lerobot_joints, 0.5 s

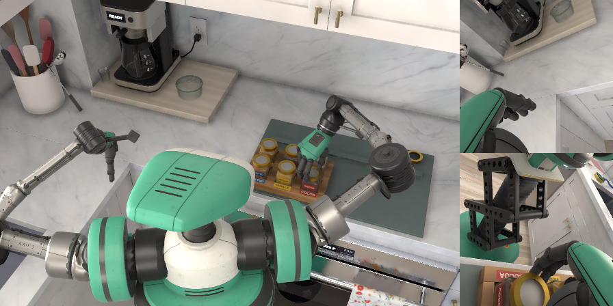R joints -32 117 27 89 146 -93 -117, 405 -361 92, 0 1 -100, -57 82 1, 47, tips 15 17 124, 24 79 125, 6 78 125, -10 40 63, -21 40 57. L joints 112 78 -71 135 85 -91 57, 393 228 221, 0 0 -100, -100 0 0, 96, tips 15 12 123, 21 -106 124, 4 -106 125, -13 -107 122, -28 -104 102. Torso joints 253. Base. Camera -659 -8 1258, 71 -7 -70, -11 -99 -2
{"right_j1.pos": -32.2, "right_j2.pos": 117.2, "right_j3.pos": 27.0, "right_j4.pos": 88.5, "right_j5.pos": 145.9, "right_j6.pos": -92.7, "right_j7.pos": -117.0, "right_grip.pos": 49, "right_thumb_x.pos": 14.9, "right_thumb_y.pos": 16.5, "right_thumb_z.pos": 124.1, "right_index_x.pos": 23.6, "right_index_y.pos": 78.8, "right_index_z.pos": 125.3, "right_middle_x.pos": 6.5, "right_middle_y.pos": 78.1, "right_middle_z.pos": 124.7, "right_ring_x.pos": -9.5, "right_ring_y.pos": 40.0, "right_ring_z.pos": 63.4, "right_little_x.pos": -20.9, "right_little_y.pos": 39.5, "right_little_z.pos": 57.0, "left_j1.pos": 111.5, "left_j2.pos": 77.7, "left_j3.pos": -70.9, "left_j4.pos": 135.2, "left_j5.pos": 85.0, "left_j6.pos": -91.5, "left_j7.pos": 56.7, "left_grip.pos": 100, "left_thumb_x.pos": 15.1, "left_thumb_y.pos": 12.0, "left_thumb_z.pos": 123.1, "left_index_x.pos": 21.1, "left_index_y.pos": -105.7, "left_index_z.pos": 124.2, "left_middle_x.pos": 4.0, "left_middle_y.pos": -106.2, "left_middle_z.pos": 125.3, "left_ring_x.pos": -12.5, "left_ring_y.pos": -106.9, "left_ring_z.pos": 121.6, "left_little_x.pos": -28.1, "left_little_y.pos": -104.4, "left_little_z.pos": 102.2, "t1.pos": 252.6, "forward.pos": 0.0, "left.pos": 0.0, "turn_left.pos": 0.0}

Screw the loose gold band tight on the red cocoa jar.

{"right_j1.pos": -4.3, "right_j2.pos": 90.5, "right_j3.pos": 15.4, "right_j4.pos": 103.2, "right_j5.pos": 125.9, "right_j6.pos": -78.4, "right_j7.pos": -66.6, "right_grip.pos": 34, "right_thumb_x.pos": 15.3, "right_thumb_y.pos": 25.8, "right_thumb_z.pos": 123.3, "right_index_x.pos": 23.6, "right_index_y.pos": 73.3, "right_index_z.pos": 125.3, "right_middle_x.pos": 6.6, "right_middle_y.pos": 73.9, "right_middle_z.pos": 124.9, "right_ring_x.pos": -9.5, "right_ring_y.pos": 40.0, "right_ring_z.pos": 57.8, "right_little_x.pos": -21.1, "right_little_y.pos": 40.6, "right_little_z.pos": 53.0, "left_j1.pos": 111.4, "left_j2.pos": 77.7, "left_j3.pos": -70.9, "left_j4.pos": 135.1, "left_j5.pos": 85.0, "left_j6.pos": -91.4, "left_j7.pos": 56.6, "left_grip.pos": 100, "left_thumb_x.pos": 15.1, "left_thumb_y.pos": 12.0, "left_thumb_z.pos": 123.1, "left_index_x.pos": 21.1, "left_index_y.pos": -105.7, "left_index_z.pos": 124.2, "left_middle_x.pos": 4.0, "left_middle_y.pos": -106.2, "left_middle_z.pos": 125.3, "left_ring_x.pos": -12.5, "left_ring_y.pos": -106.9, "left_ring_z.pos": 121.6, "left_little_x.pos": -28.1, "left_little_y.pos": -104.4, "left_little_z.pos": 102.2, "t1.pos": 252.6, "forward.pos": 0.0, "left.pos": 0.0, "turn_left.pos": 0.0}
